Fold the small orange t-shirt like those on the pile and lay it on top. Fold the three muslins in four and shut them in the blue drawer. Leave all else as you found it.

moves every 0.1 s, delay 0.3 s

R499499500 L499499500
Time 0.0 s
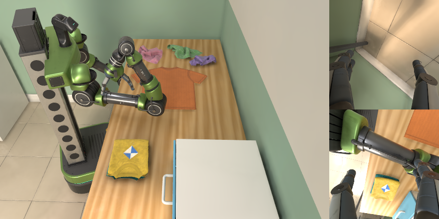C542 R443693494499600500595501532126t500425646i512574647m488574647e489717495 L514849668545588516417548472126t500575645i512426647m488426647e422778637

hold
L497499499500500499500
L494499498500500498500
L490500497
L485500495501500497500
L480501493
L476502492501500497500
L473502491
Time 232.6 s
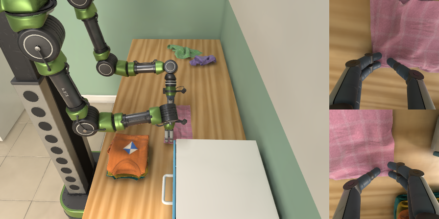C542 R506743459500600497497497400016t500483645i512516647m488516647e419685432 L509743518500600503496503400011t500515645i512487646m488486646e423685540

R481451492501517489500 L495464511500505481500
R479457490502518489500 L495465514500505480500
R480464486503518489500 L496466516500504480500
R482471481504518489500 L497468516501504480500
R483475476505518489500 L497469517501503480500
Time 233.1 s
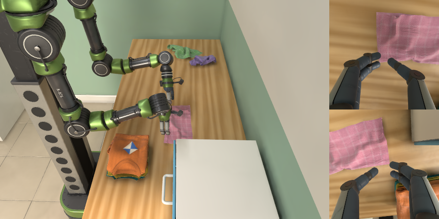C542 R502724457510599500482502402025t500478645i512521647m488521647e409686431 L509730520515599500493501400015t500517645i512484646m488484646e416686541

R484478471505518489500 L497471517501503480500
R485481467505518489500 L498474516501503482500
R486484464505518488500 L498480513501502485500
R487487462505518488500 L499486510501501489500
R488490462505518489500 L499492506501501493500
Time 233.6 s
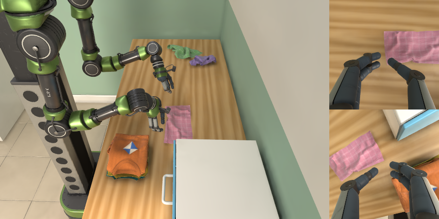C542 R495711449526597501458512410025t500478645i512521647m488521647e391685430 L508716527543590498488504401015t500517645i512484646m488484646e403686541

R488494463505518490500 L500495503
R491497471504514492500
R494499482503509495500
R498499492501504497500
R499500497
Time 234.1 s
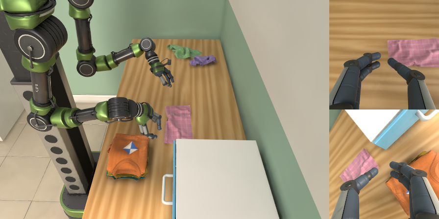C542 R490705434541591500440527425025t500478645i512521647m488521647e375681437 L508710531556583498486507401015t500517645i512484646m488484646e397685540

hold
R499500500
hold
hold
R500500500
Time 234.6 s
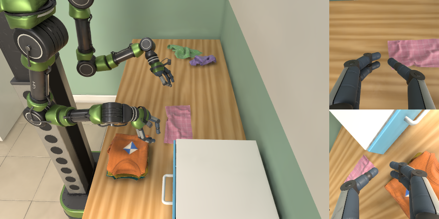C542 R489705429545589499435532431025t500478645i512521647m488521647e371679441 L508710531556583498486507401015t500517645i512484646m488484646e397685540

R502500500 B498500500
R504500501 B496499500
R506499502 B493498500
R508499502 L498499500 B492498500
R510499502 B490498500
R513500503 B488497500
R516499504 B487497500
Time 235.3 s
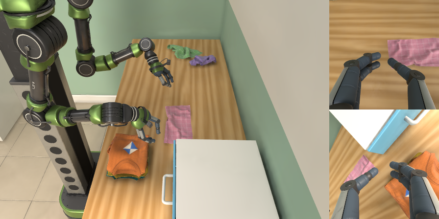C542 R489705429545589499435532431025t500478645i512521647m488521647e371679440 L507710531556583498486507401015t500517645i512484646m488484646e395685539

R517499503 B486497500
R518499504 L499499500 B485496500
R518499504 B485496500
R518499504 B485496500
R518500504 B485496500
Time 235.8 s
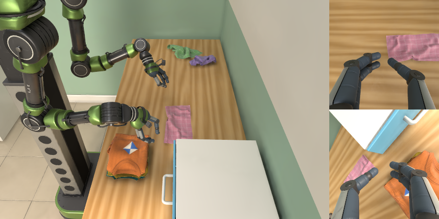C542 R488705429545589499435532431025t500478645i512521647m488521647e370682436 L500710529556583498486507401015t500517645i512484646m488484646e388685538

R519499504 B485496501
R517499504 B486497501
R516499504 B488497500
R514499504 B489497500
R513500503 B490498500
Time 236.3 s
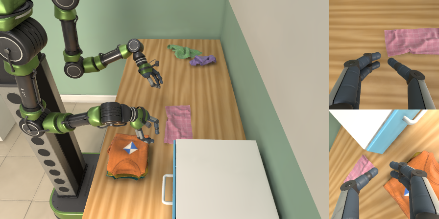C542 R488705429545589499435532431025t500478645i512521647m488521647e369684431 L492710527556583498486507401015t500517645i512484646m488484646e380685536

R511500502 B492498500
R508499502 B494498500
R505500501
hold
hold
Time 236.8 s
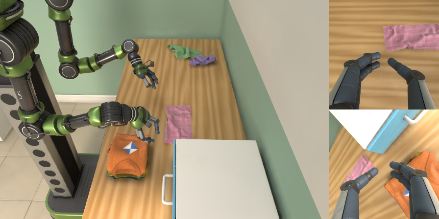C542 R488705429545589499435532431025t500478645i512521647m488521647e370685428 L486710526556583498486507401015t500517645i512484646m488484646e374685535

R501499501
hold
hold
hold
R499499496501502500500t500501500i500498500m500498500
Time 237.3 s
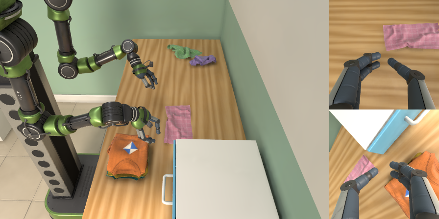C542 R489706429545589499436532430025t500478645i512521647m488521647e370685428 L485710526556583498486507401015t500517645i512484646m488484646e373685535

R499500491502504500500t500505499i500496499m500496499
R500499481504507500500t500501500i500498500m500498500
R499499473505511500500t500505499i500496499m500496499
R500499464507515500500t500499500i500501500m500501500
R500499459508517500500
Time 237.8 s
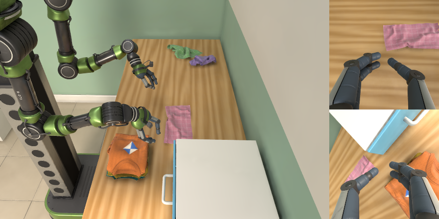C542 R489705428545589499434532432023t500479645i512519647m488519647e370685428 L485710526556583498486507401015t500517645i512484646m488484646e373685535

R500499455509519500500t500498501
R500500455509519500500
R500501455509519500500
R500503456509519500500
R500505456509520500500
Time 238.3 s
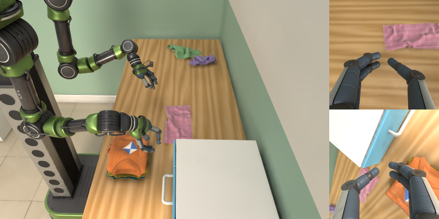C542 R490705414545589499422538450021t500480645i512519646m488519646e372685430 L485710526556583498486507401015t500517645i512484646m488484646e373685535

R500508457508520501500
R502512457508519501500
R505516458508518500500
R507522462507515500500
R507525468505511500500
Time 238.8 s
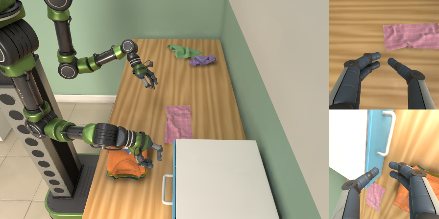C542 R490707395544590499412543479022t500480646i512519646m488519646e375686430 L485710526556583498486507401015t500517645i512484646m488484646e373685535

R505523477503507500500
R503517485501505500500
R501509493
hold
hold
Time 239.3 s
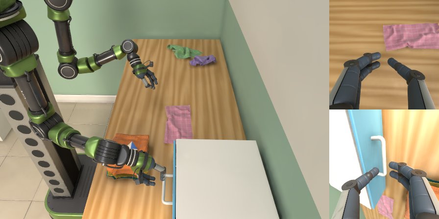C542 R493716380543590499410543501022t500480646i512519646m488519646e381686427 L485710526556583498486507401015t500517645i512484646m488484646e373685535

hold
R501503500
R503506500
R505511500
R506515500
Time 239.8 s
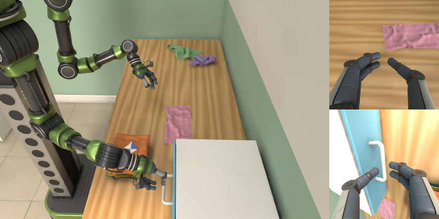C542 R493718378543590498410543503022t500480646i512519646m488519646e382686427 L485710526556583498486507401015t500517645i512484646m488484646e373685535

R507518500
R507518500
R506515500
R505512500
R503507500
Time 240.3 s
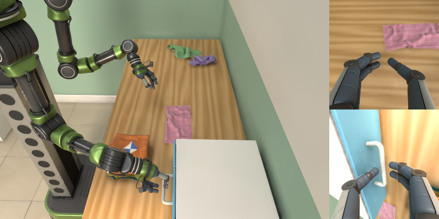C542 R496724378543590498410543503022t500480646i512519646m488519646e383686426 L485710526556583498486507401015t500517645i512484646m488484646e373685535

R501503500
hold
Rt500505500i500496500m500496500
hold
Rt500506500i500496500m500496500
